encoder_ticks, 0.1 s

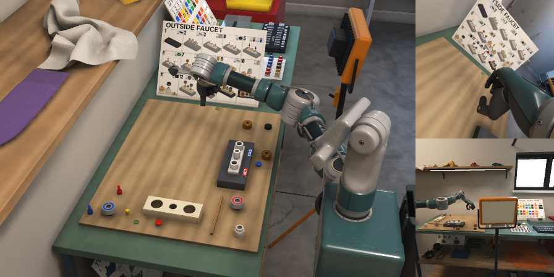R joints 84 70 -71 63 -135 91 -109, 523 -658 158, -2 -1 -100, 10 -99 1, 11, tips 17 28 107, 18 65 108, 6 44 74, -10 40 66, -21 39 59. Torso joints 681. Base. Camera 177 826 1152, 18 -78 -60, -98 -22 0
3007,2850,1245,2761,515,3084,805,11,17,28,107,18,65,108,6,44,74,-10,40,66,-21,39,59,681,0,0,2048

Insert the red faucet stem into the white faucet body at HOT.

2996,2810,1241,2807,513,3128,877,11,17,29,107,17,64,107,6,44,74,-10,40,66,-22,39,59,681,0,0,2048
